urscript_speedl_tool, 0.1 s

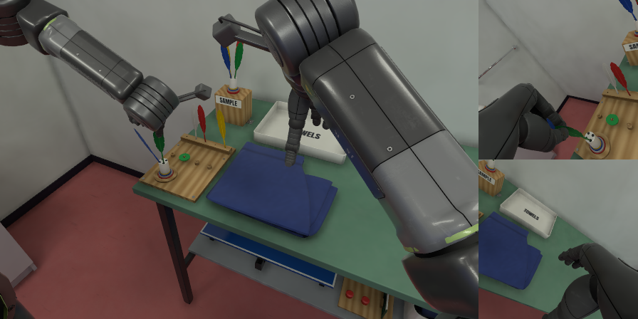R 102 276 379, 0 100 0, 54 0 84, 96, tips 15 -12 123, 21 106 124, 4 106 125, -13 107 122, -28 104 102. L -201 405 596, -9 95 29, 45 30 -84, 0, tips 15 -37 125, 17 -50 125, 7 -44 66, -10 -42 59, -22 -41 54. Base. Camera 608, -1 64 76, 100 1 0

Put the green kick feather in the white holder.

speedl(in_tool([0.000, 0.000, 0.000, 0.00, 0.00, 0.00]), a=5) # right
rq_move(0) # right
set_thumb([0.000, 0.000, 0.000]) # right
set_index([0.000, 0.000, 0.000]) # right
set_middle([0.000, 0.000, 0.000]) # right
set_ring([0.000, 0.000, 0.000]) # right
set_little([0.000, 0.000, 0.000]) # right
speedl(in_tool([-0.004, 0.001, 0.013, 0.00, 0.00, 0.00]), a=5) # left
rq_move(255) # left
set_thumb([0.000, 0.000, 0.000]) # left
set_index([0.000, 0.000, 0.000]) # left
set_middle([0.000, 0.000, 0.000]) # left
set_ring([0.000, 0.000, 0.000]) # left
set_little([0.000, 0.000, 0.000]) # left
set_base([0.000, 0.000, 0.00])
